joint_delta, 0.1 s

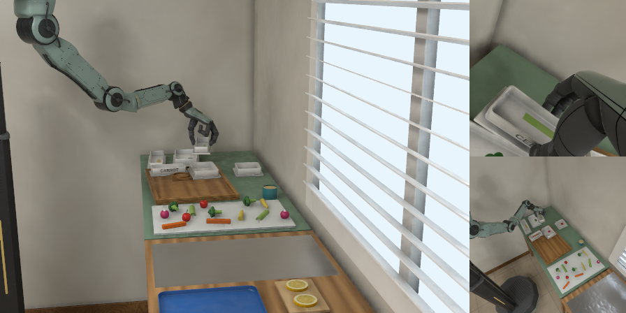R joints -21 40 55 -28 -70 51, 789 197 98, 0 0 -100, 90 -43 0, 57, tips 20 17 149, 31 93 150, 8 93 150, -14 52 67. Torso joints 767. Base. Camera -306 -2372 743, 43 87 -25, 90 -44 0

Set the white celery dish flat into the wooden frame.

R501488531503485490485t501516498i499492499m500492498r500500500
